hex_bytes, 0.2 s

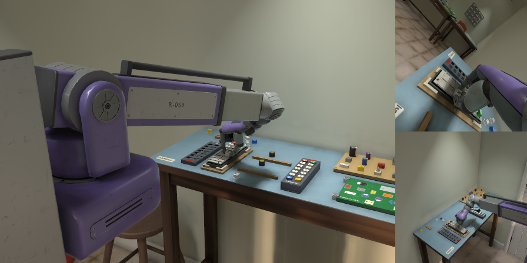R 88 516 1237, -7 97 21, -82 -18 54, 0, tips 15 34 122, 16 65 122, 7 33 70, -8 29 65, -17 31 56. Base. Camera 559, -1 34 94, 100 3 0

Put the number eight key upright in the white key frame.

800800800800800800F587FF7E58008018118018008008147FF800819800800800800800800
